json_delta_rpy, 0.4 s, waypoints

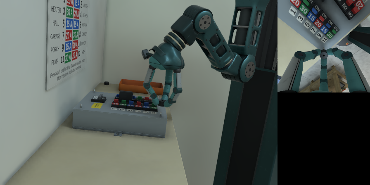R 374 -34 107, 0 0 -100, -89 45 0, 18, tips 0 -17 152, 15 9 152, -15 9 152. Base. Camera 901 513 300, -61 -76 -23, -79 60 10

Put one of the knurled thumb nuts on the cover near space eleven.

{"arm": {"position": {"x": 0.2, "y": 0.6, "z": -15.3}, "rotation": {"roll": -0.3, "pitch": 0.0, "yaw": 0.2}, "grip": 0.02, "thumb": {"thumb_x": 0.0, "thumb_y": 9.0, "thumb_z": -4.0}, "index": {"index_x": -11.0, "index_y": -7.0, "index_z": -5.0}, "middle": {"middle_x": 10.0, "middle_y": -6.0, "middle_z": -5.0}}}
